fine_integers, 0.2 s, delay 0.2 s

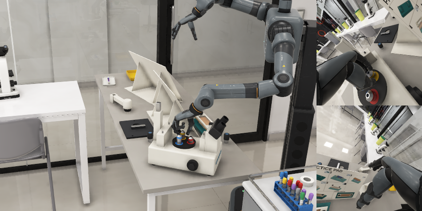R 562 68 493, 0 0 -100, 100 0 0, 96, tips 17 -13 122, 29 106 123, 6 107 125, -18 107 121. L 493 523 148, -1 -2 -100, -99 16 1, 26, tips 18 -26 123, 25 -69 125, 6 -69 124, -13 -41 60. Base. Camera 279 2343 1059, 17 -90 -39, -98 -19 2
56206,6810,49309,22215,22214,-15,9600,1684,-1277,12191,2906,10598,12349,560,10701,12461,-1797,10680,12108,49256,52307,14754,20272,-23723,136,2640,1794,-2608,12330,2549,-6871,12476,560,-6926,12447,-1332,-4097,5956,0,0,0

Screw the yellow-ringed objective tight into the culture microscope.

56280,6803,49299,22216,22215,-10,9600,1682,-1266,12195,2905,10593,12350,560,10697,12462,-1797,10676,12109,49620,52178,14844,28101,-13688,127,2903,1699,-2368,12325,2518,-6933,12472,560,-7030,12445,-1332,-3996,6473,-7,0,-1
